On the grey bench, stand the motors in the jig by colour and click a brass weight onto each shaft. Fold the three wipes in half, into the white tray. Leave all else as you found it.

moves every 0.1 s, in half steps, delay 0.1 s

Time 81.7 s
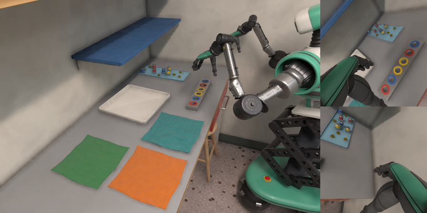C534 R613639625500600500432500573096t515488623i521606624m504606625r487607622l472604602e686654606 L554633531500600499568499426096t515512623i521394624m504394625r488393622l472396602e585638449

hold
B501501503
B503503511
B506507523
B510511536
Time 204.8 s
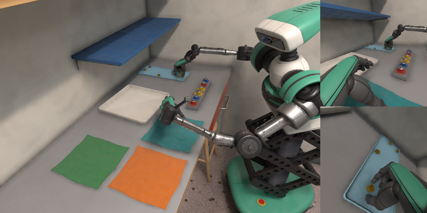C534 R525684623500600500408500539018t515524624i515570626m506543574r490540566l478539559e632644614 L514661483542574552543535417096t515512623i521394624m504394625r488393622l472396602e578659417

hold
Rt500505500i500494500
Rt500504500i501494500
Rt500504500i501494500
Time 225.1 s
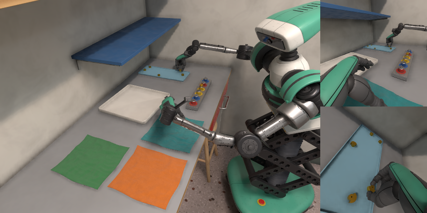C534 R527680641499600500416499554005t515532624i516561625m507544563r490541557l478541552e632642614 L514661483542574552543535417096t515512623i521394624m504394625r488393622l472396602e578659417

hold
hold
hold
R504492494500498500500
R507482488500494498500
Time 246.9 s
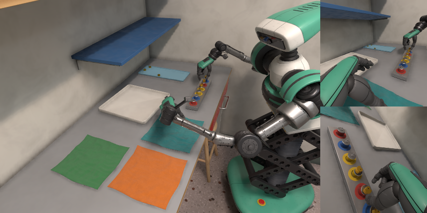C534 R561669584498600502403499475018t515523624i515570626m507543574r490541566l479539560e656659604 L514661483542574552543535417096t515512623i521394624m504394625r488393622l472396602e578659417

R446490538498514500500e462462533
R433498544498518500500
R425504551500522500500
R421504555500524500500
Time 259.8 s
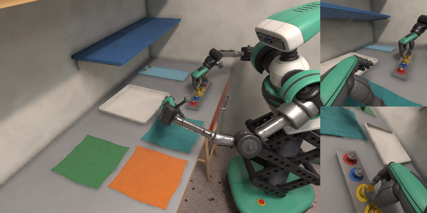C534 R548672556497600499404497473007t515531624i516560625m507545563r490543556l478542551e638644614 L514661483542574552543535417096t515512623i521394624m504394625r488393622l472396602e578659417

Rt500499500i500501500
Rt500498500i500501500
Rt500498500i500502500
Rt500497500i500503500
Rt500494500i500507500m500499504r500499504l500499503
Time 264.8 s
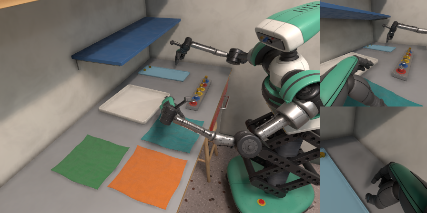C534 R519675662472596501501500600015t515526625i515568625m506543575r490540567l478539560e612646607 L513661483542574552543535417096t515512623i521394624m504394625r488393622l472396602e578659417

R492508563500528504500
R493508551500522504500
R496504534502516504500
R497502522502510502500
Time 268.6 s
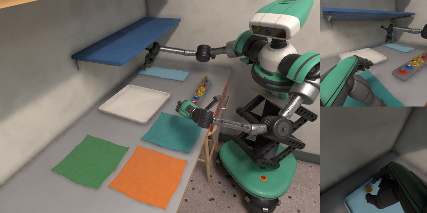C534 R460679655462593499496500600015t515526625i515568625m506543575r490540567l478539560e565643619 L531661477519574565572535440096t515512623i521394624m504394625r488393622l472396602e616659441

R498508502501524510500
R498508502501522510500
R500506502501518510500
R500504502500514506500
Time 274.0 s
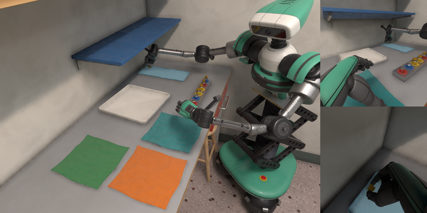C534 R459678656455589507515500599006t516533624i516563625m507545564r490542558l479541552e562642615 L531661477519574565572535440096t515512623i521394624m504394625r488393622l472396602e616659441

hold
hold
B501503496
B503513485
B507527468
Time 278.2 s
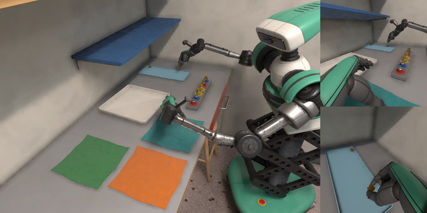C534 R528668630457589485467500594005t516534624i515562625m507545563r490543556l478541551e639653610 L514660484542574552543535416096t515512623i521394624m504394625r488393622l472396602e579659418

R513496421498462500500
R513496421500462500500
R513494421500462500500t501512496i502487496
R513494421498464500500t500507498i501492498m500500499
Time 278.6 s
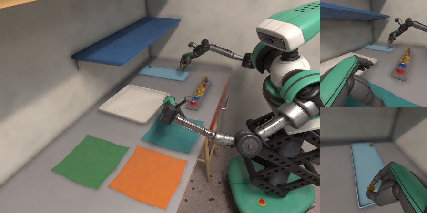C534 R531667614462589475444500583005t516534624i515562625m507545563r490543556l478541551e643656608 L514661484542574552543535416096t515512623i521394624m504394625r488393622l472396602e579659418

R513494421498464498500t500506498i501493498m499500500e512502499
R513494421498464498500t500506498i501494498m500500501l501500501e510498501
R513494421500462500500t500507498i501492498
R513494421500462500500t500506498i501494498
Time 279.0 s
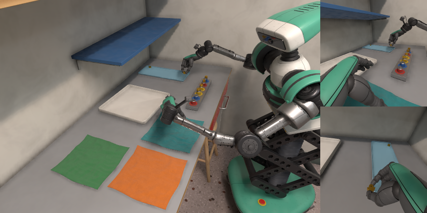C534 R534666598470589466425500567006t516533624i515563625m507545563r490543556l478541551e645657608 L514661484542574552543535416096t515512623i521394624m504394625r488393622l472396602e579659418

R513494421498464500500t500508498i501492498
R513494423498464500500t500507498i501493498r500500501
R513494421498464500500
R515494421500462500500t501507498
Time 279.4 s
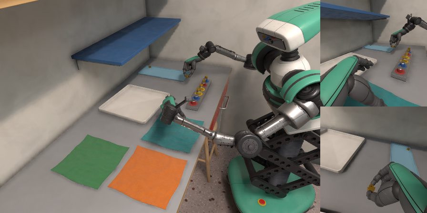C534 R537665582479589459411500545006t516533624i515563625m507545564r490543557l479541552e644657608 L514661484542574552543535416096t515512623i521394624m504394625r488393622l472396602e579659418

R513494421500464500500t501506498i501494498
R513494423498464500500
R513496423498464500500t500507498i501492498
R513498423498464500500t500509498i501491498r500500499
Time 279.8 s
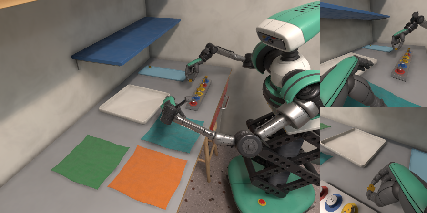C534 R540663566490589455402500521006t516533624i515563625m507545564r490543557l479541552e641655609 L514661484542574552543535416096t515512623i521394624m504394625r488393622l472396602e579659418

R511502427500464500500t501510497i502489497e477480510
R512506431500466500500t501512497i502488497m500500499l500500499
R510512441500470500500t501513496i502487496
R507516449498474500500t501514496i502486496
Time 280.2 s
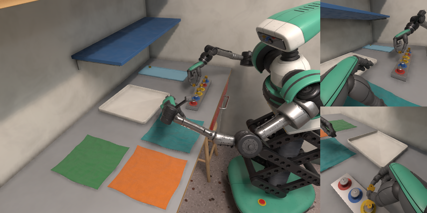C534 R543664550502589455400500496005t516533624i516562625m507545563r490543557l478541551e636652610 L514660484542574552543535416096t515512623i521394624m504394625r488393622l472396602e579659418

R504516466498480500500i502486495
R504514476498488500500t501511497i502488496r499500499
R503510488500494500500t500507498i501492498
R502506494t501506498i501494498m500500501r499500500
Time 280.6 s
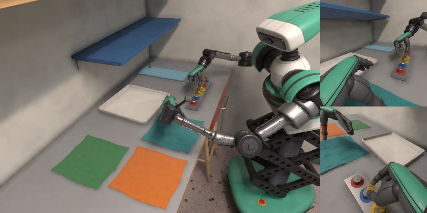C534 R544667544507589455401500484005t516533624i515562625m507545563r490543556l478541551e634653610 L514661484542574552543535416096t515512623i521394624m504394625r488393622l472396602e579659418

Rr500500501l500500501
Rm500499502
Rr500500501
hold
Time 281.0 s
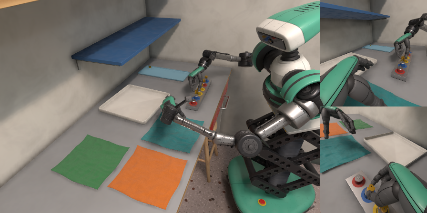C534 R544668543508589455401500483005t516533624i515563625m507544565r490543557l478541552e634653609 L514661484542574552543535416096t515512623i521394624m504394625r488393622l472396602e579659418

hold
R502500500
R502502500
R504504500500500502500
R504506498500500504500
R504506498
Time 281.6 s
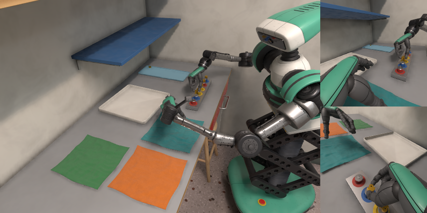C534 R544669543507589455401499483005t516533624i515563625m507544565r490543557l478541552e635654609 L514661484542574552543535416096t515512623i521394624m504394625r488393622l472396602e579659418

R502502500502500502500
hold
R500500500
hold
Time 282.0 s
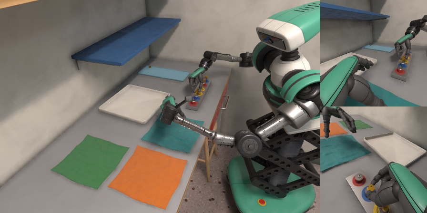C534 R545669543506590456401498483005t516533624i515563625m507544565r490543557l478541552e636654609 L514661484542574552543535416096t515512623i521394624m504394625r488393622l472396602e579659418

hold
hold
hold
R502500500
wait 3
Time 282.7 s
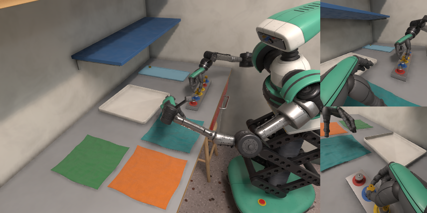C534 R545670543506590456401498483005t516533624i515563625m507544565r490543557l478541552e636654609 L514661484542574552543535416096t515512623i521394624m504394625r488393622l472396602e579659418

R500502498
Rt500506499r500500501l501500501
R502502500
R502502500
R502504500
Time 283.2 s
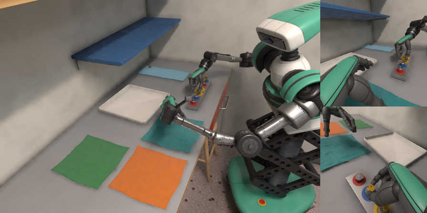C534 R545670543506590456401498484006t516532625i515562625m507544565r490543558l478541553e636654609 L514661484542574552543535416096t515512623i521394624m504394625r488393622l472396602e579659418

R500506500
R500506500
R500506500
R500504500
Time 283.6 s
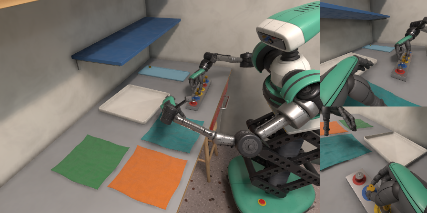C534 R545672543506589456401498483006t516532625i515562625m507544565r490543558l478541553e637654609 L514661484542574552543535416096t515512623i521394624m504394625r488393622l472396602e579659418

R500504500
hold
R500502500
hold
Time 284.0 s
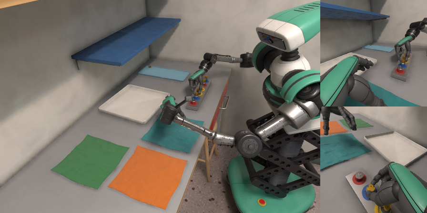C534 R545672543506590456401498483006t516532625i515562625m507544565r490543558l478541553e637655609 L514661484542574552543535416096t515512623i521394624m504394625r488393622l472396602e579659418

hold
hold
Rt500503499i501497499
Rt499500500i500499500
Rt500499500i500501500
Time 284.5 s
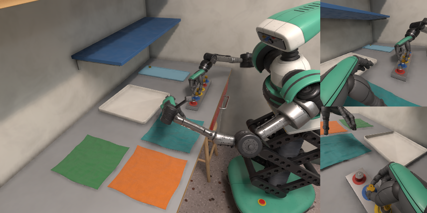C534 R545672543506589456401498483006t516532625i516563625m507544565r490543558l478541553e637655609 L514661484542574552543535416096t515512623i521394624m504394625r488393622l472396602e579659418

Rt500498500i500502500
Rt500498500i500502500
Rt500497500i500503500
Rt500493500i500506500m500500502r500499503l500499502
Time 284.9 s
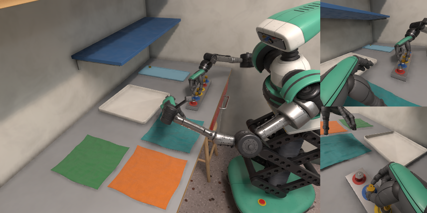C534 R545672543506590456401498483010t516529625i516565625m507544565r490543558l478541553e637655609 L514661484542574552543535416096t515512623i521394624m504394625r488393622l472396602e579659418

Ri500504500m499500506r500498504l500498503
Rm499499507r500500504l500499502
Ri499501500m499500506r500500502l500500502
Rt499499499m500500502r500500502l501500502
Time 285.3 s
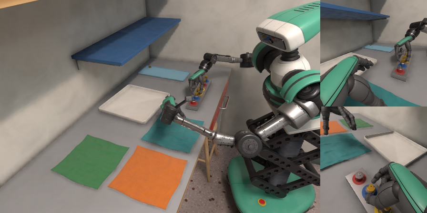C534 R545672543506590456401498483018t516524625i515570625m506543572r490542562l478540556e637655609 L514661484542574552543535416096t515512623i521394624m504394625r488393622l472396602e579659418

Rm500500502r500500502
Rt499500500m500500502r500500502l500500502
Rl500500502
Rr500499501
Rt500499500i500501500r500499501
R502494500l501499501
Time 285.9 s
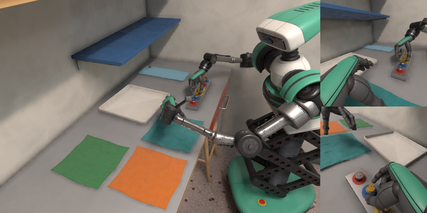C534 R545672543506590456401498483019t515523625i515571625m506543574r490541565l478540559e637655609 L514661484542574552543535416096t515512623i521394624m504394625r488393622l472396602e579659418

R500488502t501500500i500500501r500499501
R498480506500502500500t500501500i500499500
R497476514500504500500
R494476528502508500500
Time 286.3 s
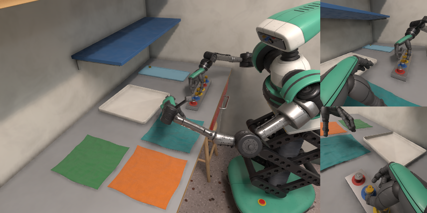C534 R544669544505590456401498485019t515523624i515571625m506543574r490540566l479539560e636653610 L514661484542574552543535416096t515512623i521394624m504394625r488393622l472396602e579659418

R491478547502514500500t500501500i500499500
R486484567504520498500
R483492581504524498500i500499500
R480496589506526500500t500505499i500496499r500500499l500500499
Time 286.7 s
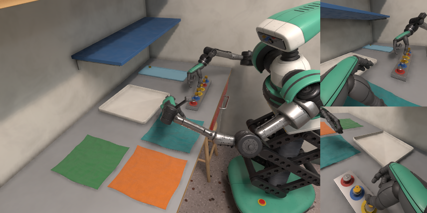C534 R541666557500590457400499497018t515524624i515570625m506543574r490540566l479539560e639651611 L515660484542574552543535416096t515512623i521394624m504394625r488393622l472396602e579659418

R478498594506528500500t500501500i500499500r500501500l500501500
R478498596506530498500t500504499i500496499r500500499l500500499
R478498598506530498500t500499500i500500501r500500501l500500501
R478498598508530497500t500499500
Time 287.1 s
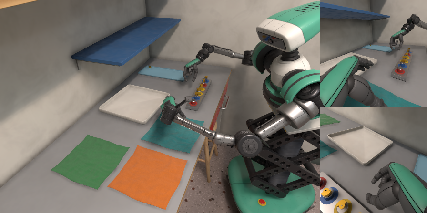C534 R537666576493592461402500518013t515527624i515568625m506543574r490540566l479539559e641651611 L514661484542574552543535416096t515512623i521394624m504394625r488393622l472396602e579659418

R478500598508528497500
R478500598506530500500
R478500598506530500500l500500499
R480500597508530499500i500499499
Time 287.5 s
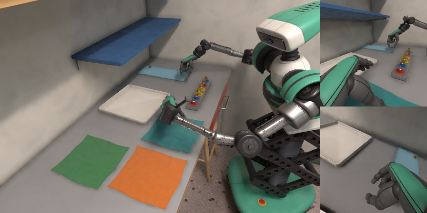C534 R532666596487593466407501538015t515526624i515569626m506543574r490540567l478539560e641649612 L514661484542574552543535416096t515512623i521394624m504394625r488393622l472396602e579659418

R482500597508530497500
R486504599506530498500
R489508601506530498500l501500500
R494512601504530496500e493478509
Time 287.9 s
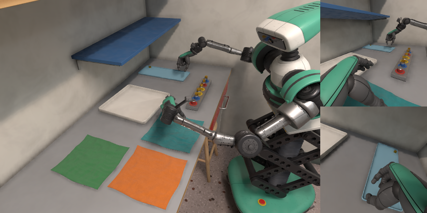C534 R528668617483595473417501556015t515526624i516568625m506543574r490540567l478539559e639646613 L514661484542574552543535416096t515512623i521394624m504394625r488393622l472396602e579659418

R496512600504530496500e491474509
R498512600506530498500e489476509
R498512600506530498500
R500514600506530496500
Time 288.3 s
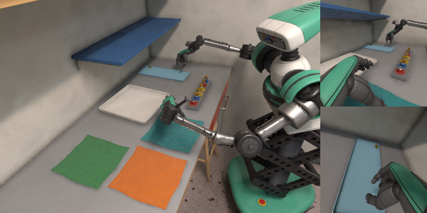C534 R527671637481596479430501571015t515526624i516568625m506543574r490540567l479539559e636641615 L515661484542574552543535416096t515512623i521394624m504394625r488393622l472396602e579659418

R501512602504532496500
R501514602504532496500
R500514600506532498500
R500514598506530498500
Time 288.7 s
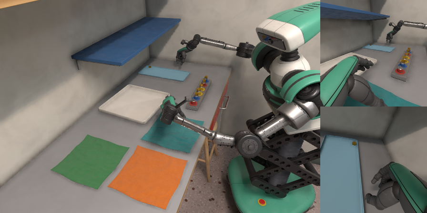C534 R527674657480597486447502585015t515526624i516568625m506543574r490540567l479539559e629639615 L515660484542574552543535416096t515512623i521394624m504394625r488393622l472396602e579659418

R500514592506528498500
R499512580504524498500
R500510564504520498500
R499506544504514498500
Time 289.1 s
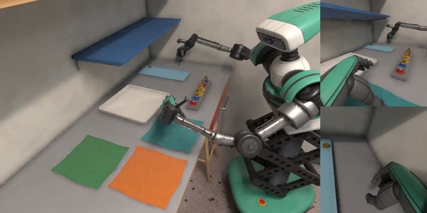C534 R526677674480598491462501592015t515526624i516568625m506543574r490540567l479539559e618640611 L514661484542574552543535416096t515512623i521394624m504394625r488393622l472396602e579659418

R498504526502508498500
R499502510
R500500504502502500500
R500500500
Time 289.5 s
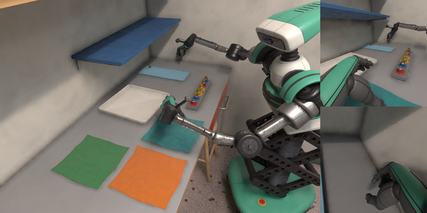C534 R526677677481598492465500594015t515526624i516568625m506543574r490540567l479539559e615640610 L514661484542574552543535416096t515512623i521394624m504394625r488393622l472396602e579659418

hold
hold
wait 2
B499495506
B497486517
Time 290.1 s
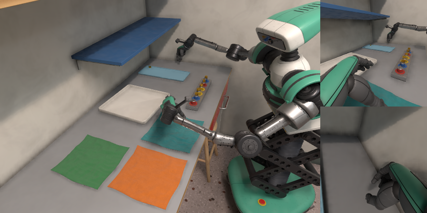C534 R526677677480598493466500594015t515526624i516568625m506543574r490540567l479539559e614640610 L514661484542574552543535416096t515512623i521394624m504394625r488393622l472396602e579659418

B495474530
B494464541
B493456550
B492451558
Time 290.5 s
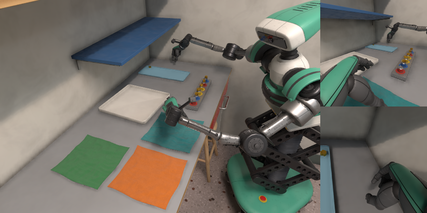C534 R512677675481598491457500590015t515526624i516568625m506543574r490540567l479539559e604640618 L518660482537574556550535421096t515512623i521394624m504394625r488393622l472396602e589659423

B492447562
B492446563
B492447561
B493452557
